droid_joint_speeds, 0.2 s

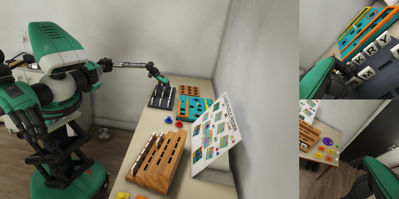R joints 32 115 24 107 113 -85 26, 438 -348 366, 0 0 -100, 100 0 0, 96, tips 15 -12 123, 21 106 124, 4 106 125, -13 107 122, -28 104 102. L joints 121 119 -99 98 79 -54 -1, 384 679 60, 4 11 -99, -94 -34 -7, 10, tips 15 -34 125, 24 -58 126, 7 -60 125, -10 -40 66, -22 -39 60. Torso joints 132. Base. Camera 972 -601 755, -42 77 -48, 86 51 7

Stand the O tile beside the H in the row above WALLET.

[0.00, 0.00, 0.00, 0.00, 0.00, 0.00, 0.00, 0.00, 0.000, 0.000, 0.000, 0.000, 0.000, 0.000, 0.000, 0.000, 0.000, 0.000, 0.000, 0.000, 0.000, 0.000, 0.000, -0.01, 0.00, -0.03, 0.00, 0.00, 0.04, 0.01, 1.00, 0.000, -0.019, 0.000, 0.000, 0.023, 0.001, 0.000, 0.021, 0.000, 0.000, 0.000, 0.000, 0.000, 0.000, 0.000, 0.000, 0.000, 0.000, 0.00]
